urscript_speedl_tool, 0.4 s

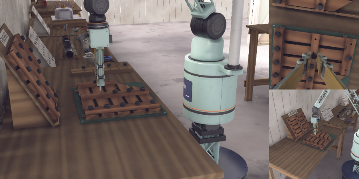R -163 505 1586, 0 100 1, -23 -1 97, 20. Base. Camera 613, 0 33 94, 100 1 0

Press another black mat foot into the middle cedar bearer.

speedl(in_tool([-0.002, -0.001, 0.015, 0.00, 0.00, 0.00]), a=5)
rq_move(255)
set_base([0.000, 0.000, 0.000])
